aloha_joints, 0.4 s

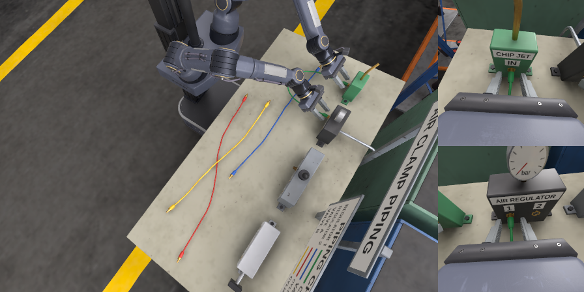R joints -8 60 17 75 72 -35 92, 731 -41 58, 80 0 -60, 0 -100 0, 40. L joints -1 52 9 80 74 -23 89, 731 150 59, 79 0 -62, 0 -100 0, 40. Torso joints 474. Base. Camera 714 -644 1062, -26 21 -94, 81 58 -10
[-0.018, 0.899, 0.157, 1.405, 1.299, -0.396, 1.547, 0.36, -0.140, 1.039, 0.291, 1.315, 1.262, -0.613, 1.603, 0.37, 0.474, 0.000, 0.000, 0.000]

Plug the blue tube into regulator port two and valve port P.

[-0.039, 0.852, 0.162, 1.456, 1.280, -0.458, 1.619, 0.36, -0.149, 0.952, 0.295, 1.409, 1.261, -0.671, 1.662, 0.37, 0.474, 0.000, 0.000, 0.000]
